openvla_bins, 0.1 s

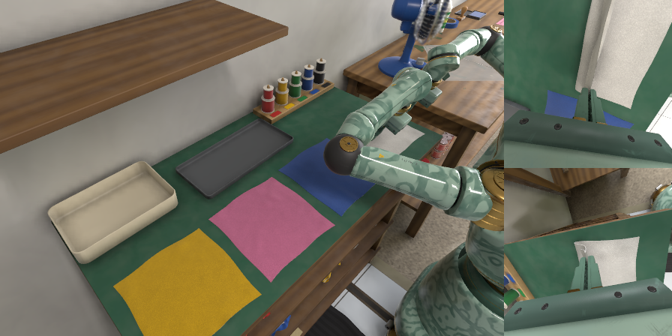R 506 -190 1095, -17 56 81, 66 67 -33, 3. L 369 -101 1007, -19 54 82, 65 69 -31, 3. Base. Camera 1480, 0 -72 -69

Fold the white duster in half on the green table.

131 133 127 132 125 131 8 132 133 127 133 126 130 7 128 128 128
